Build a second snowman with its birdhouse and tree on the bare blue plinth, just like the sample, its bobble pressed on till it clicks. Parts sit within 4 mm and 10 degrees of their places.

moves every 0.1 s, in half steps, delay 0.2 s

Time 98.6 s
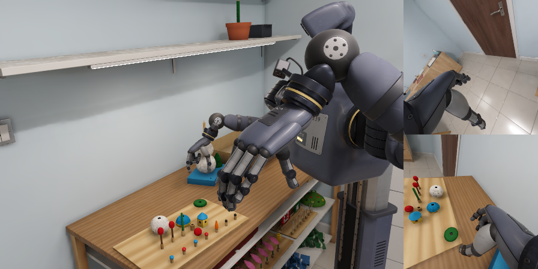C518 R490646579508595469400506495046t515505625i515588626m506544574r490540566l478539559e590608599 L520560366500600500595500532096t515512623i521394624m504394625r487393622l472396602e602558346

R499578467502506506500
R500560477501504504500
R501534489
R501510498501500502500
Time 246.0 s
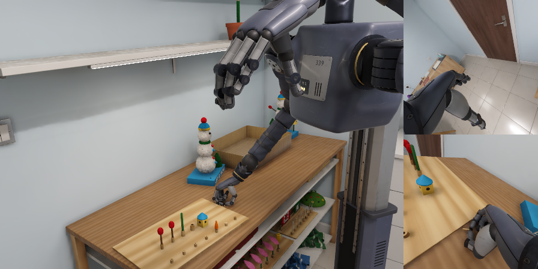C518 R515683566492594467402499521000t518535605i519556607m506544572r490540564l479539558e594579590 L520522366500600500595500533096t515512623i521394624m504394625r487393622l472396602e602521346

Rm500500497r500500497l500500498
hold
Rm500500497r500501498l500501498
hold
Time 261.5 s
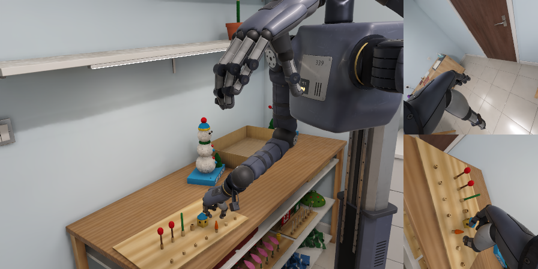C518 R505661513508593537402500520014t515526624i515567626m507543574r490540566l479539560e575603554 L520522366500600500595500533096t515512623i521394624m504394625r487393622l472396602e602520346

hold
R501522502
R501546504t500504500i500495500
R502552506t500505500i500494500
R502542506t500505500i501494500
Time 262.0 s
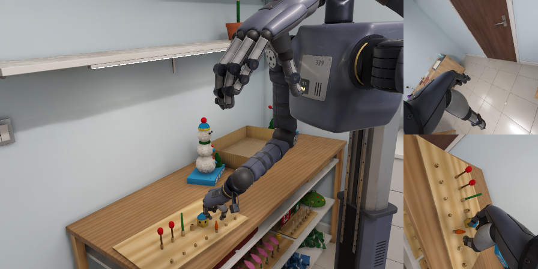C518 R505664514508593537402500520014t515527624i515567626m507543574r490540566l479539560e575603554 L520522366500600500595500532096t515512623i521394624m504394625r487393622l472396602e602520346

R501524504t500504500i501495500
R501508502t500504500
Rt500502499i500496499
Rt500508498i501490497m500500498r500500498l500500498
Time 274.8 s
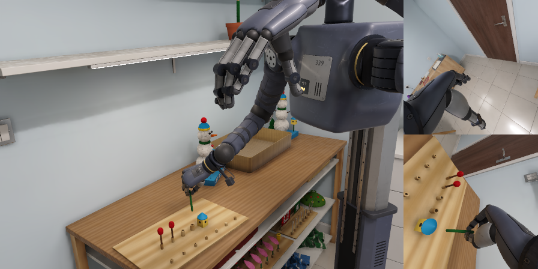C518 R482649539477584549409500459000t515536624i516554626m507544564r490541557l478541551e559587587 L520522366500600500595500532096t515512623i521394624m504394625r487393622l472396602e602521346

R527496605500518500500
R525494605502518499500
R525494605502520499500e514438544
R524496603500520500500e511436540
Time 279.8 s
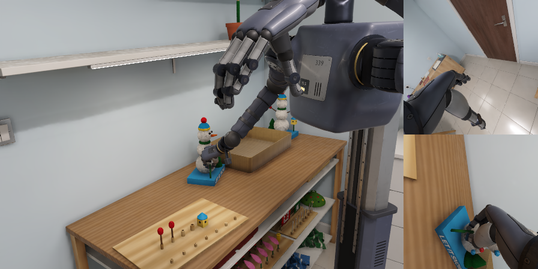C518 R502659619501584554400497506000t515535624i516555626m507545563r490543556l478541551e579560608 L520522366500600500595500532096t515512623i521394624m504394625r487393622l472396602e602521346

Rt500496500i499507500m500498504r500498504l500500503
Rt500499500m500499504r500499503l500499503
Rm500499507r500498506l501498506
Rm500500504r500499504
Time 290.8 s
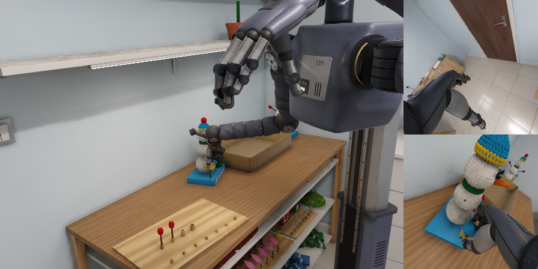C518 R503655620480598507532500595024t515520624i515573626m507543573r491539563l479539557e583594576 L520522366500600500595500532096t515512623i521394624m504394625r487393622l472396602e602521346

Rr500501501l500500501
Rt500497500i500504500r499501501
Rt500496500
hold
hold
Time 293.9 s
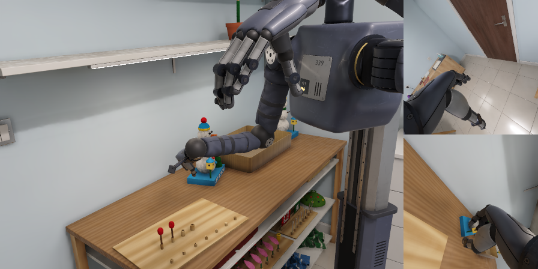C518 R481633548521586547436476573019t515523624i515570626m507543574r490540566l479539559e554602556 L520522366500600500595500532096t515512623i521394624m504394625r487393622l472396602e602520346

R474528412511470478500
R474530412511470478500
R472530412511470480500
R472532412511470480500
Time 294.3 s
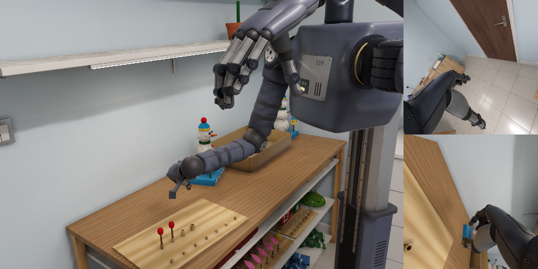C518 R475639530522577559418482555019t515523624i515570626m507543574r490540566l479539559e545602544 L520522366500600500595500533096t515512623i521394624m504394625r487393622l472396602e602520346

R474534412511470478500
R474534412511470478500
R475534418509472481500
R481534439506478486500
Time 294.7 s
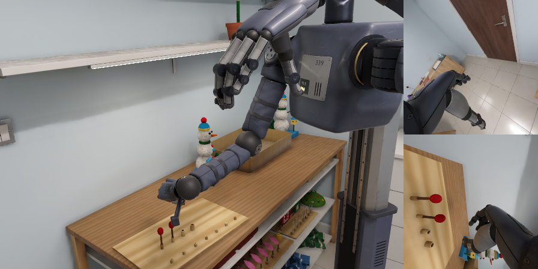C518 R469646511520568571406492534019t515523624i515570626m507543574r490540566l479539559e537600529 L520522366500600500595500533096t515512623i521394624m504394625r487393622l472396602e602520346

R490534463504484491500e478482467
R496522485501492496500e484490488
hold
hold
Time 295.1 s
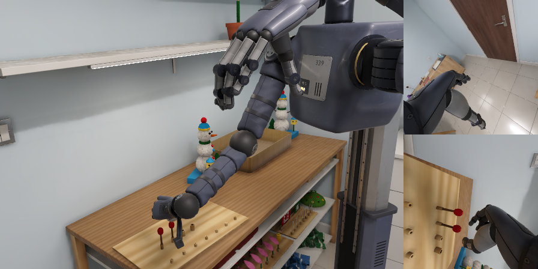C518 R465653499515561577402500519019t515523624i515570626m507543574r490540566l479539559e531595516 L520522366500600500595500533096t515512623i521394624m504394625r487393622l472396602e602520346

hold
R500500500500500500500
R500500500
hold
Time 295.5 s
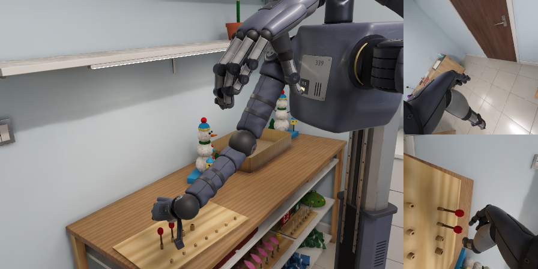C518 R465653499515562577402500519019t515523624i515570626m507543574r490540566l479539559e530594516 L520522366500600500595500532096t515512623i521394624m504394625r487393622l472396602e602521346

hold
hold
R502516506
R503532510t500504500i500495500e489494499
R503538512t500505500i500494500e487492497
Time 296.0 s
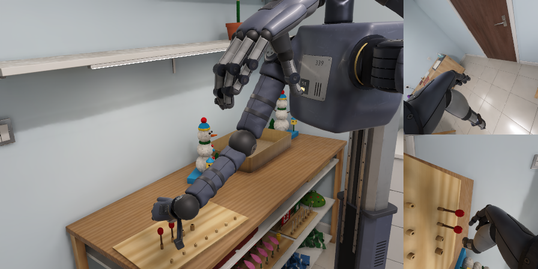C518 R465653500515562577402500519019t515523624i515570626m507543574r490540566l479539559e530594516 L520522366500600500595500532096t515512623i521394624m504394625r487393622l472396602e602521346

R501532510i500494500e489494497
R502520506t500504500i500494500
Rt500504500i500494500
Rt500504500i501494500
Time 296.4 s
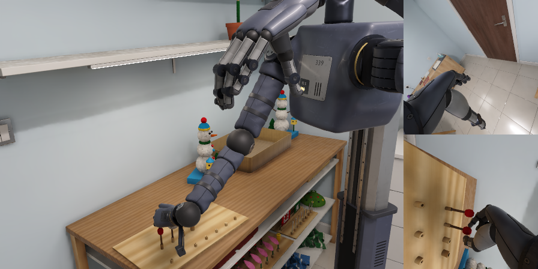C518 R465661502515562577402500519011t515528624i515564626m507543574r490540566l479539559e528593515 L520522366500600500595500533096t515512623i521394624m504394625r487393622l472396602e602520346

Rt500504500i501495500
Rt500503499i501495498
Rt500507498i501491497m500500498r500500498l500500498
Rt501511496i502488495m500500497r500500497l501500497
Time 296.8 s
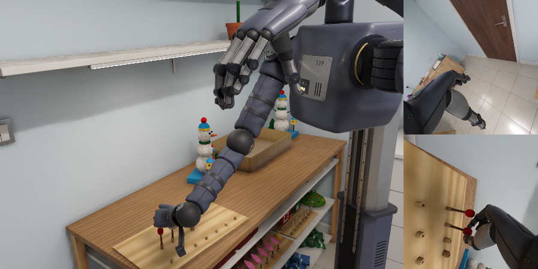C518 R465661502515562577402500519007t515530625i516560627m507543574r490540566l479539559e528593515 L520522366500600500595500533096t515512623i521394624m504394625r487393622l472396602e602521346

Rm500500497
R500496500t501512497i502488496m500500497r500500497l501501497
R500478500m500500497r500500497
R501460504m500500497l500500498
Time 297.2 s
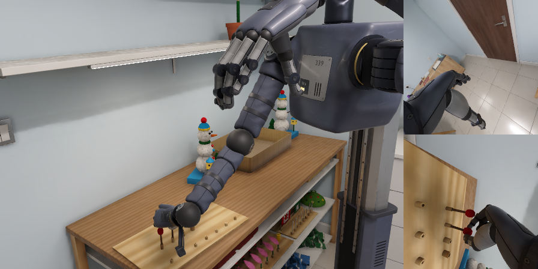C518 R465661502515562577402500519006t515531624i516559625m507544571r490540563l479539557e528593515 L520522366500600500595500532096t515512623i521394624m504394625r487393622l472396602e602521346

R509456516498500501500m500500497r500501497l500500498
R519458532494502502500
R534458557490502503500m500500497r500501497l500501498
R548458576487502504500
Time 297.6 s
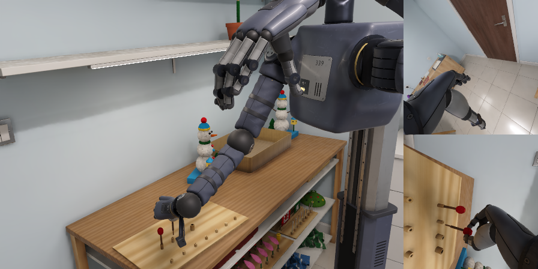C518 R467653504515563576402500519006t515531624i516559625m507544567r490540559l479540554e529595521 L520522366500600500595500532096t515512623i521394624m504394625r487393622l472396602e602521346

R553458587484502502500
R554460589484502502500m500501498r500501499l500501499
R554462591487502504500e548492613
R554466591487504504500
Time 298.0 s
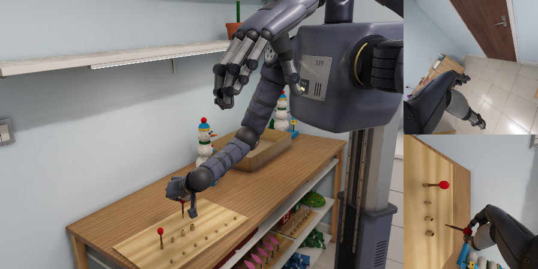C518 R476644519514571569402499520006t515531624i516559625m507544564r490541557l478541552e538600544 L520522366500600500595500532096t515512623i521394624m504394625r487393622l472396602e602521346

R552470591485504504500t502512497r500502499
R553476593485502504500
R551478596485502504500
R551480596484502502500
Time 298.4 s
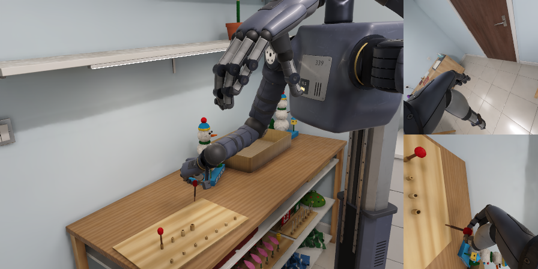C518 R488637539512580559403498522006t515531624i516559625m507545563r490543556l478542551e550596568 L520522366500600500595500532096t515512623i521394624m504394625r487393622l472396602e602521346

R551482596484502502500e558420606
R549484596485504504500e555404603
R549484594485504504500
R548484592487502504500e540370586
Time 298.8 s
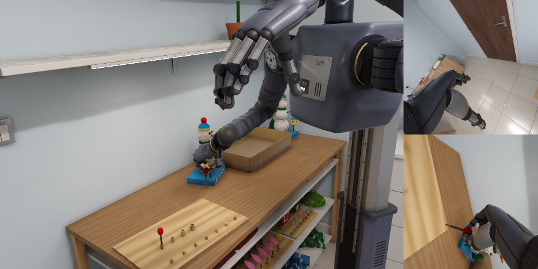C518 R499634559511587549403499523006t515531624i516559625m507545563r490543556l478542551e563583592 L520522366500600500595500532096t515512623i521394624m504394625r487393622l472396602e602521346

R546486585487502504500e540372568
R544488575487502504500e572406536
R541490572488502503500e602442507
R537488565490502503500e629482477
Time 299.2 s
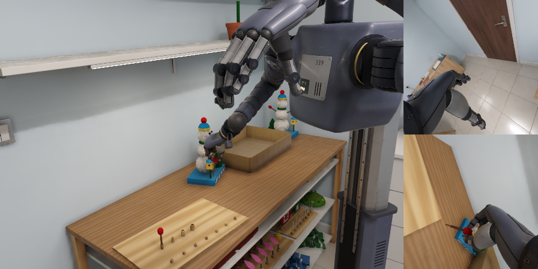C518 R508631577508592538403498525006t515531624i516559625m507545563r490543556l478542551e573557610 L520522366500600500595500532096t515512623i521394624m504394625r487393622l472396602e602520346

R532488562492500502500e646520443
R532490562492500502500e642538419
R541490574490502503500e629536404
R547488589487502504500e608528404
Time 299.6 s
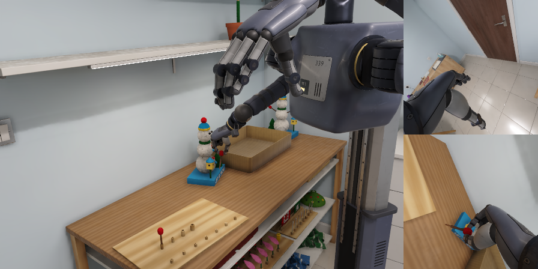C518 R516628591507595531403499526006t515531624i516559625m507545563r490543556l478542551e599551606 L520522366500600500595500533096t515512623i521394624m504394625r487393622l472396602e602521346

R548486599485502504500e578516422
R543486602483502507500e545506452
R531490604483502507500e516500483
R517494607483502505500e491498511
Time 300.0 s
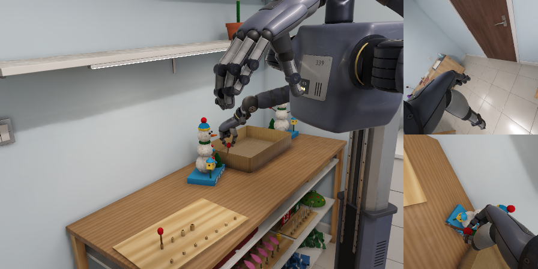C518 R525626609505598520404499528006t515531624i516559625m507545563r490543556l478542551e622557588 L520522366500600500595500533096t515512623i521394624m504394625r487393622l472396602e602520346

R499496608481502505500e467514524
R482498609481502505500e447538525
R468502602483502505500e426560525
R456506597483502505500e407566526
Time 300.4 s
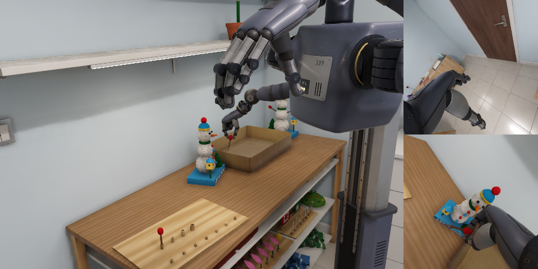C518 R528624632501600507405499530006t515531624i516559625m507545563r490543556l478542551e621557588 L520522366500600500595500532096t515512623i521394624m504394625r487393622l472396602e602521346

R449510593485502504500e393550534
R444512590485504504500e388518545
R445512588487504504500e386494552
R448512581486502502500e382482547
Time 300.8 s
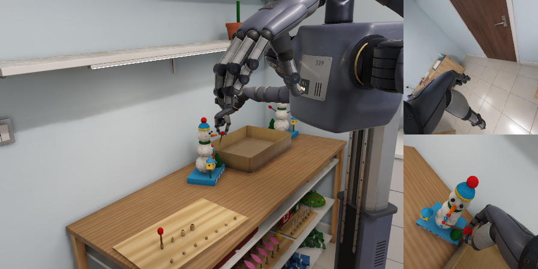C518 R518626653497600493405499531006t515531624i516559625m507545563r490543556l478542551e602570594 L520522366500600500595500532096t515512623i521394624m504394625r487393622l472396602e602521346

R458512551490502503500
R470514519496502501500
R488512501
hold
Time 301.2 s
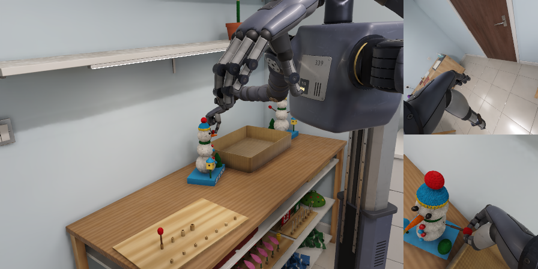C518 R507628666494598483406500533006t515531624i516559625m507545563r490543556l478542551e578567604 L520522366500600500595500532096t515512623i521394624m504394625r487393622l472396602e602521346

hold
R502500499
hold
hold
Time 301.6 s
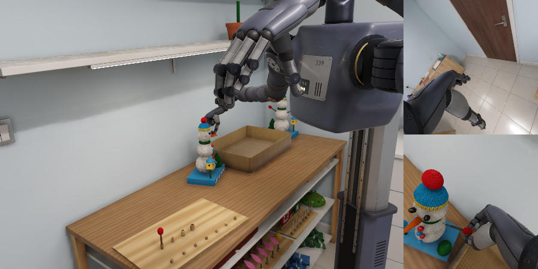C518 R507629666494599484406500533006t515531624i516559625m507545563r490543556l478542551e576568604 L520522366500600500595500533096t515512623i521394624m504394625r487393622l472396602e602521346

hold
hold
R498500499498498499500
R495502497498496499500
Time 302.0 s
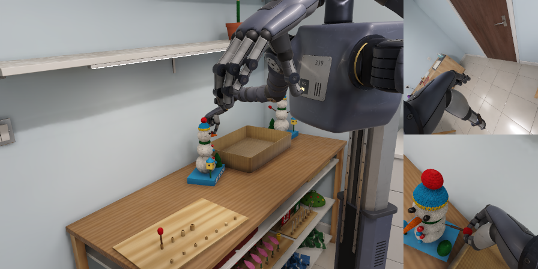C518 R506629666494599484406500533006t515531624i516559625m507545563r490543556l478542551e576568604 L520522366500600500595500532096t515512623i521394624m504394625r487393622l472396602e602521346

R495500497498496499500
hold
hold
hold
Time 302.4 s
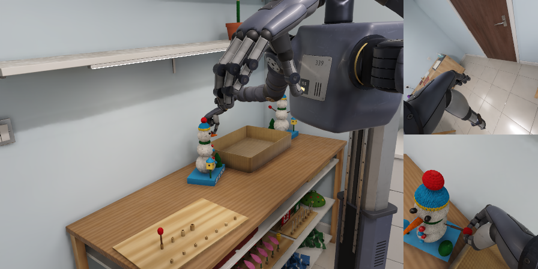C518 R506630665496598482405501531006t515531624i516559625m507545563r490543556l478542551e574567605 L520522366500600500595500532096t515512623i521394624m504394625r487393622l472396602e602521346

hold
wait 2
R500502500
R500502500
R499502496
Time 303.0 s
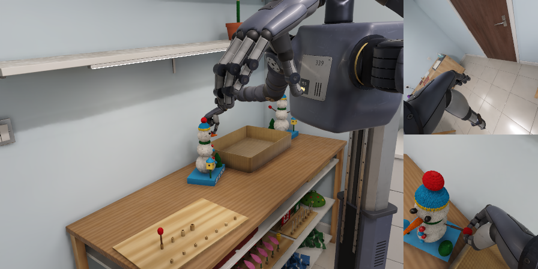C518 R506629665496598482405501531006t515531624i516559625m507545563r490543556l478542551e574567605 L520522366500600500595500532096t515512623i521394624m504394625r487393622l472396602e602521346

R496504495t502513496i501489497
R498504492
R498504492
hold
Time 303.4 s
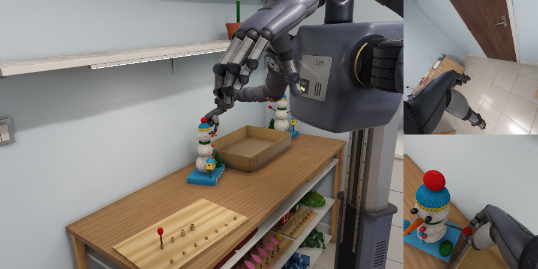C518 R505630665496598482405501531006t516531624i516559626m507545563r490543556l478542551e574567604 L520522366500600500595500533096t515512623i521394624m504394625r487393622l472396602e602521346

hold
hold
R497502497
R494504493500498500500
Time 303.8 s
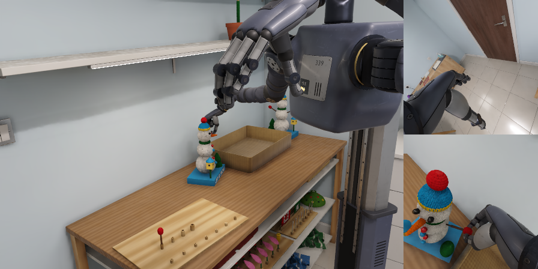C518 R505631664496598482405501531006t516532624i515560626m507545563r490543556l478542551e575568604 L520522366500600500595500532096t515512623i521394624m504394625r487393622l472396602e602521346

R493506489500496500500
R493504491500494500500t501508498i502490497
R496504493t500503499i500497499
R499502496500500500500t500499500i500501500
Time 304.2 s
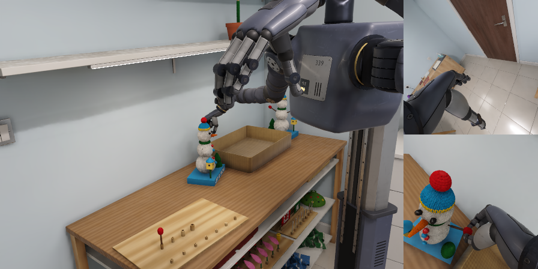C518 R504632662496598482404501529006t516532624i515560626m507545563r490543556l478542551e574569604 L520522366500600500595500532096t515512623i521394624m504394625r487393622l472396602e602521346

Rt500498500i499502500
Rt500497500i499503500
Rt500496500i499504500
Rt500495500i500507499m500498503r500498504l501498502
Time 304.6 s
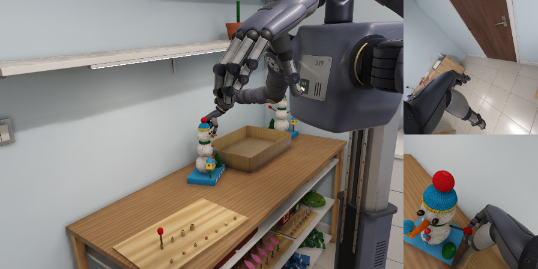C518 R504632662496598482404501529009t516529624i515562626m507545563r490543556l478542551e574569603 L520522366500600500595500532096t515512623i521394624m504394625r487393622l472396602e602521346

Rt500498500i500505499m500499507l500499503
Rm499500506r500498506l500498506
Rm499500503
Rm500500502r500500504l500500503
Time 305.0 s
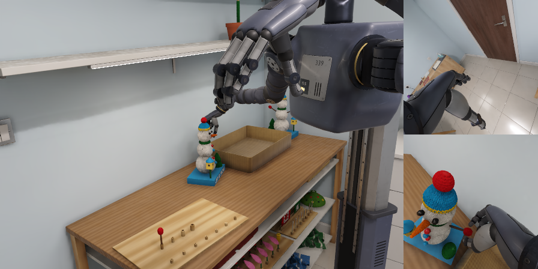C518 R504632662496598482404501529016t515525624i515568625m507543568r490541559l478540554e574569603 L520522366500600500595500532096t515512623i521394624m504394625r487393622l472396602e602521346

Ri500499500m500501503r500500502l501500502
Rm500501503r500500502
R501494502m500500502r500500502
R506474513m500500502l500500501
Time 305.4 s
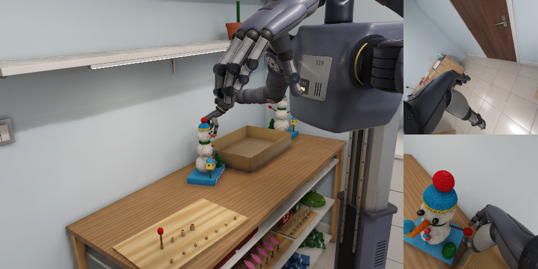C518 R504632662496598482404501529016t515525624i515569625m506544571r490541564l479539558e574569603 L520522366500600500595500532096t515512623i521394624m504394625r487393622l472396602e602521346

R515456517t500497500i500502500r500499501
R536470486499494498500
R558496447498488494500m500500501
R570514425498486494500
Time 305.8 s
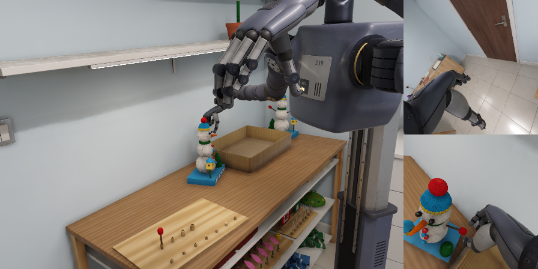C518 R506626664496598482404501528018t515524624i515570625m506544573r490540566l479539560e576567605 L520522366500600500595500532096t515512623i521394624m504394625r487393622l472396602e602521346

R571518420496486495500
R570522416496486493500e582508461
R566524415496484493500
R557528412496482493500
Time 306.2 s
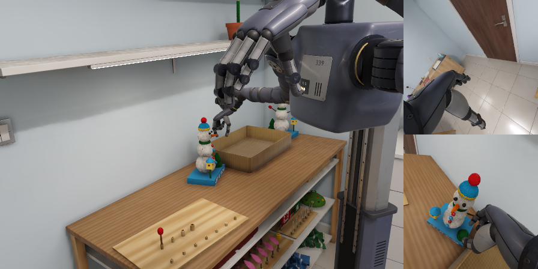C518 R521629648503598481402506518020t515523624i515571625m506544574r490540566l479539560e593570598 L520522366500600500595500533096t515512623i521394624m504394625r487393622l472396602e602521346

R542532405496480495500
R520536401496478495500
R498542401496474495500
R473544404496474495500
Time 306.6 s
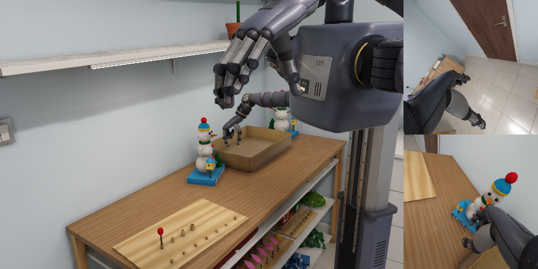C518 R532635628510598481401511505020t515523624i515571625m506544574r490540566l479539560e608572589 L520522366500600500595500533096t515512623i521394624m504394625r487393622l472396602e602521346

R456544408496474495500
R447542413495474497500
R443538414496474499500
R439532413498472501500
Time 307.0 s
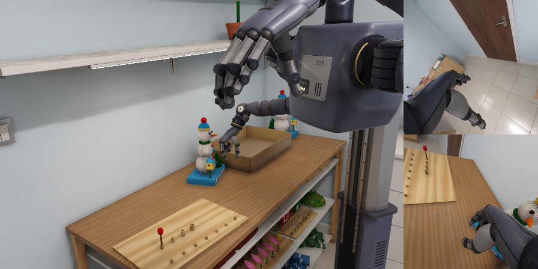C518 R526644608517597481402515485020t515523624i515571625m506544574r490540566l479539560e608576585 L520522366500600500595500532096t515512623i521394624m504394625r487393622l472396602e602521346

R436526412498472501500
R433520415499474502500
R431518415499474502500
R431514415499474504500
